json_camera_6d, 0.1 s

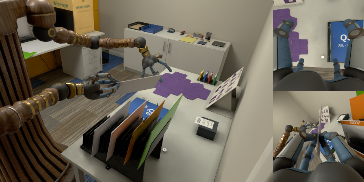R -109 -35 1003, 84 -14 53, -11 91 40, 3, tips 0 -12 177, 11 1 177, 2 11 177, -10 -1 177. L 156 -105 1436, 45 84 30, 12 27 -95, 195, tips 0 110 179, 110 0 179, 0 -110 179, -110 0 179. Base. Camera 896, 6 -85 -53
{"right": {"position": [-0.109, -0.035, 1.003], "rotation": [0.538, 0.397, -0.744, -0.109, 0.908, 0.405], "gripper": 0.003, "thumb": [0.000, -0.012, 0.177], "index": [0.011, 0.001, 0.177], "middle": [0.002, 0.011, 0.177], "ring": [-0.010, -0.001, 0.177]}, "left": {"position": [0.156, -0.105, 1.436], "rotation": [0.883, -0.469, -0.020, 0.124, 0.274, -0.954], "gripper": 0.195, "thumb": [0.000, 0.110, 0.179], "index": [0.110, 0.000, 0.179], "middle": [0.000, -0.110, 0.179], "ring": [-0.110, 0.000, 0.179]}, "base": [0.000, 0.000, 0.000]}

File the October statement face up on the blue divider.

{"right": {"position": [-0.102, -0.028, 1.054], "rotation": [0.426, 0.507, -0.749, -0.131, 0.854, 0.504], "gripper": 0.000, "thumb": [0.001, 0.009, 0.162], "index": [-0.020, -0.007, 0.153], "middle": [-0.003, -0.018, 0.156], "ring": [0.018, 0.007, 0.156]}, "left": {"position": [0.156, -0.105, 1.436], "rotation": [0.883, -0.469, -0.020, 0.124, 0.273, -0.954], "gripper": 0.195, "thumb": [0.000, 0.110, 0.179], "index": [0.110, 0.000, 0.179], "middle": [0.000, -0.110, 0.179], "ring": [-0.110, 0.000, 0.179]}, "base": [0.000, 0.000, 0.000]}
